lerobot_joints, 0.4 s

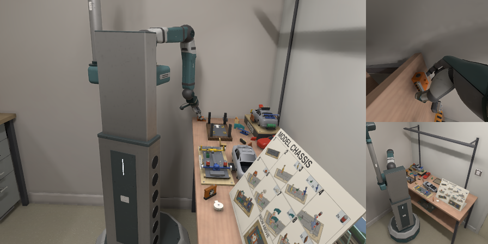R joints 14 75 103 -45 -46, 575 -139 29, 19 -49 -85, 93 36 0, 35, tips 15 13 124, 15 81 126, 6 43 75. Torso joints 835. Base. Camera -1007 -605 539, 89 33 -32, 36 -93 3
{"j1.pos": 13.7, "j2.pos": 75.3, "j3.pos": 102.9, "j4.pos": -45.1, "j5.pos": -45.8, "grip.pos": 36, "thumb_x.pos": 14.8, "thumb_y.pos": 12.6, "thumb_z.pos": 124.4, "index_x.pos": 15.3, "index_y.pos": 80.8, "index_z.pos": 125.8, "middle_x.pos": 6.5, "middle_y.pos": 43.5, "middle_z.pos": 74.8, "t1.pos": 834.8, "forward.pos": 0.0, "left.pos": 0.0, "turn_left.pos": 0.0}

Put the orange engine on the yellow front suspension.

{"j1.pos": 13.7, "j2.pos": 75.3, "j3.pos": 102.9, "j4.pos": -45.1, "j5.pos": -45.8, "grip.pos": 26, "thumb_x.pos": 14.9, "thumb_y.pos": 19.6, "thumb_z.pos": 124.5, "index_x.pos": 15.4, "index_y.pos": 74.8, "index_z.pos": 125.8, "middle_x.pos": 6.4, "middle_y.pos": 43.5, "middle_z.pos": 75.0, "t1.pos": 834.8, "forward.pos": 0.0, "left.pos": 0.0, "turn_left.pos": 0.0}
